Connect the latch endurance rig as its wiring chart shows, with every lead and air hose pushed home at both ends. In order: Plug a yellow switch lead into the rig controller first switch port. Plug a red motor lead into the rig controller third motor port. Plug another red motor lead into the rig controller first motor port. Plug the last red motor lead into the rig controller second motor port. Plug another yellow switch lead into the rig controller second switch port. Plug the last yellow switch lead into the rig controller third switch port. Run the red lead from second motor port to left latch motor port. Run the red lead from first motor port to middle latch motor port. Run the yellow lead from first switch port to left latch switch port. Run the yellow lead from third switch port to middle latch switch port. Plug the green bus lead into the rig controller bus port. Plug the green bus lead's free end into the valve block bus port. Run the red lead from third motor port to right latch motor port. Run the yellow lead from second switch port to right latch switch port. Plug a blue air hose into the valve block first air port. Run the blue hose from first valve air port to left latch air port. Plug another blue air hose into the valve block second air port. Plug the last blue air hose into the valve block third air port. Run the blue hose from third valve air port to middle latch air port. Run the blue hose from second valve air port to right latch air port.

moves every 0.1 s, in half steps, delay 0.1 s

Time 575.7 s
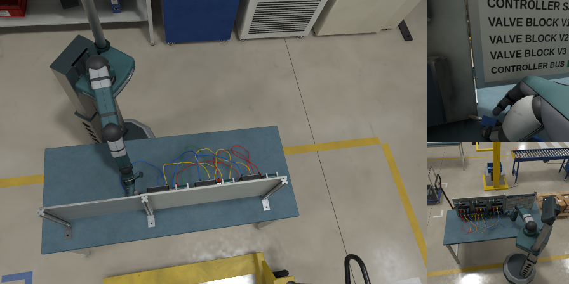C568 R448977337561568461461483409012t516528624i515567626m507544574e419862401

Rt499505500i500493500
Rt499505500i501493500
Rt498500500i500496500
Rt499510497i502489496m500500499
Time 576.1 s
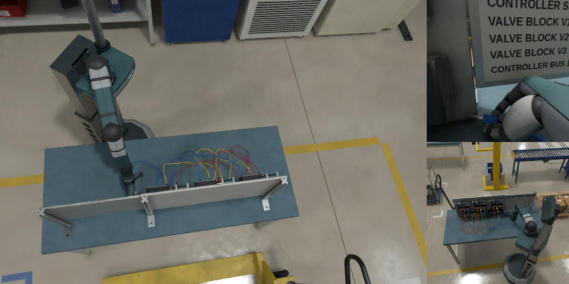C568 R448977337561568461461483409004t517532625i516560626m507544574e419862401

Rt500518493i503481492m500500497
Rt499513495i502488495
Rm500500497
Rt500511496m500500497
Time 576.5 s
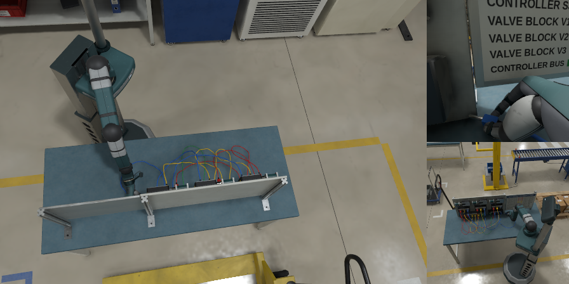C568 R448977337561568461461483409002t517534624i516558626m507544572e419862401

Rm500500497
hold
Rt500511497m500500497
hold
hold
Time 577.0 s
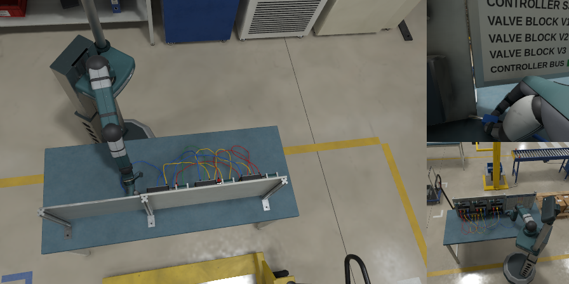C568 R448977337561568461461483410002t516534624i516558625m507544567e419862401

R488488514503502497500t501514495i503485494m500500497
R478474529505506493500
R473464541509512483500t501516495i503484494m500500497
R474460551514516477500t501519493i503480492m500501498
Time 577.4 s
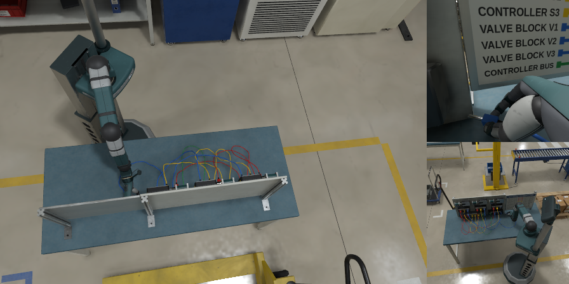C568 R444974341562567460458486410002t517534624i517558625m507544564e418859400

R479454557518520470500t502522492i504477490
R488450560521522464500t502525490i504474488
R500448557524522461500t503528488i506471486
R512446551526522460500t503531486i507468483
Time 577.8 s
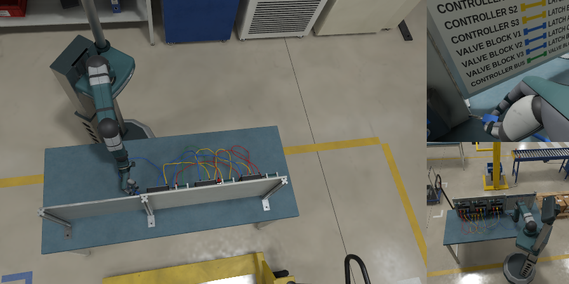C568 R441963353571557459444510418001t517535624i516558625m507545563e418847399

R519444548527522462500t503532484i507467481
R522444548527522462500
R525444548527522462500
R528444545528522463500
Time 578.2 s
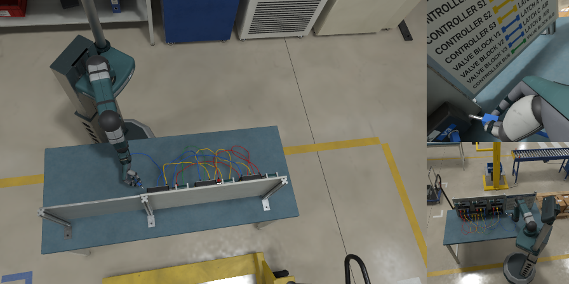C568 R444951363578544456439541432001t517536624i516558625m507545563e422832402

R534448540530524464500
R537452531530524464500
R544456522530524467500
R550460513531526469500t502525489i505472486m500500499
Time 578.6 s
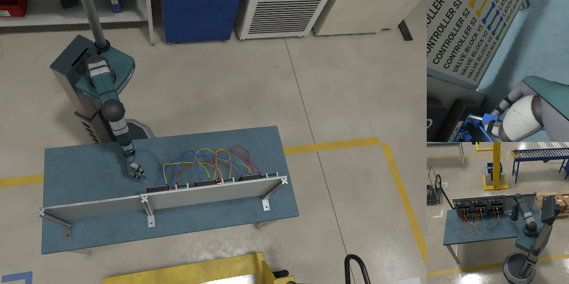C568 R451940370580533450444569455001t517536624i516558625m507545563e427818407

R555464504532526470500t502521492i505476490
R558468495531528472500t502522491i504475489
R557474483528526477500t501519493i504478491
R554484470522522483500t501515495i503481493
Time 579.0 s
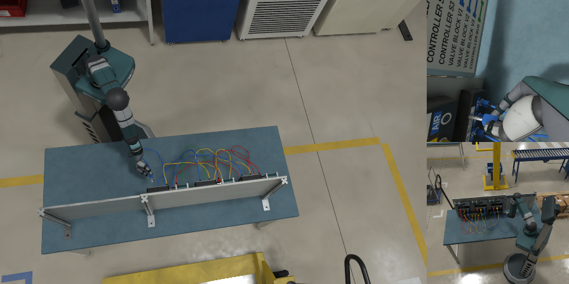C568 R462933370576528441455587483001t517536624i516558626m507545562e432807415

R541494459513512491500
R527502456506506497500t503514496i501483493
R512504472t503515495m500500501
R503502489
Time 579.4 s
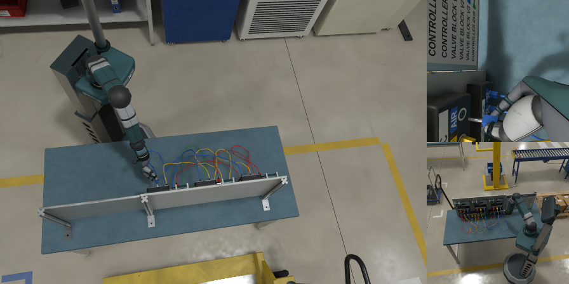C568 R470932361572528437459591494002t516534624i516558626m507545562e434806418

hold
hold
hold
hold
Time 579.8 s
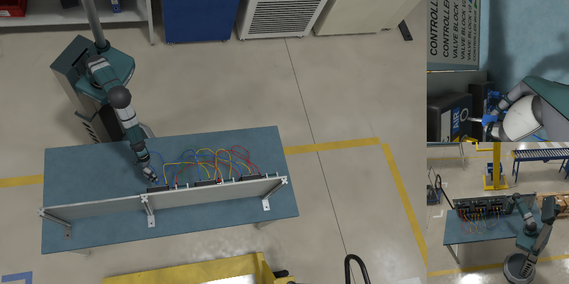C568 R470932361572529437459591494002t516535624i517558626m507545563e434806417

hold
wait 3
Rt503515495
hold
hold
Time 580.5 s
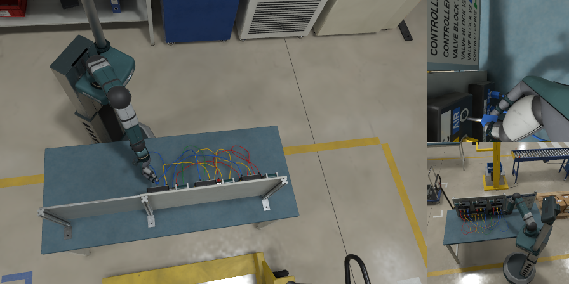C568 R470932361572529437459591494002t517535624i517558626m507545563e434806417

hold
hold
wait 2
Rt504515495
hold
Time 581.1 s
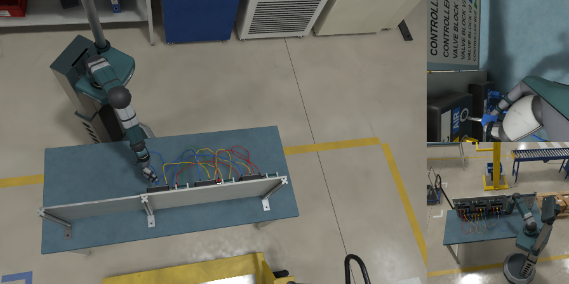C568 R470932361572529437459591494002t517534624i517558626m507545563e434806417

hold
hold
hold
hold
